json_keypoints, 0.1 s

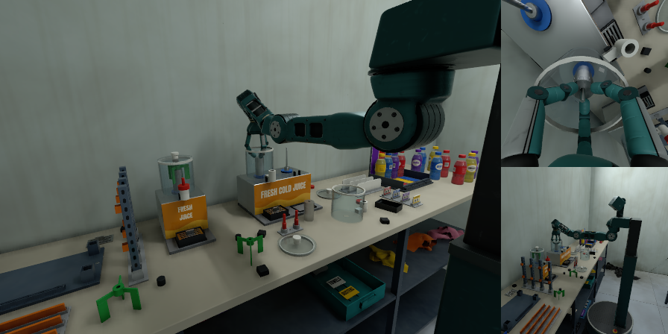R 692 -33 254, 0 0 -100, -39 92 0, 24, tips 0 -21 151, 17 10 151, -17 10 151. Base. Camera -185 466 452, 86 -45 -24, -47 -88 -4
{"arm": {"points": [692.4, -32.5, 373.9, 700.8, -52.7, 253.9, 683.7, -12.6, 253.8], "thumb": [0.0, -20.5, 151.0], "index": [17.1, 9.9, 151.0], "middle": [-17.4, 10.0, 151.1]}, "base": [0.0, 0.0, 0.000]}

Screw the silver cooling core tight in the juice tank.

{"arm": {"points": [693.2, -35.3, 368.8, 697.1, -49.2, 248.8, 688.9, -21.8, 248.8], "thumb": [0.0, -4.1, 143.5], "index": [-4.0, -2.2, 138.0], "middle": [4.1, -2.6, 137.9]}}
